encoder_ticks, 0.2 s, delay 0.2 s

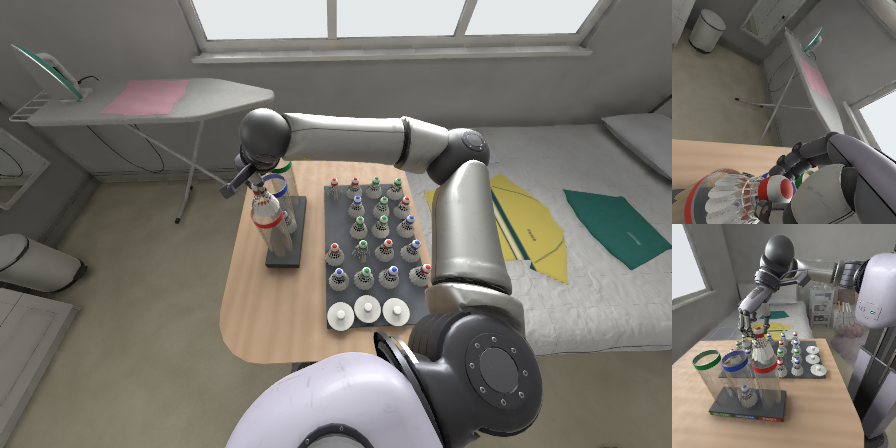R joints 99 36 96 111 71 75 -126, 494 19 352, 0 0 -100, 92 39 0, 21, tips 13 22 105, 20 55 105, 5 56 105, -9 34 53. Torso joints 831. Base. Head -21 57. Camera 116 -25 730, 50 -19 -84, -36 -93 0
3175,2463,3137,3307,2860,2902,613,21,13,22,105,20,55,105,5,56,105,-9,34,53,831,0,0,2048,1811,2702

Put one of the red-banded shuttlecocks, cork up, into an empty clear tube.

3167,2455,3129,3307,2847,2894,624,18,13,24,104,19,54,105,5,56,105,-9,34,53,831,0,0,2048,1812,2701
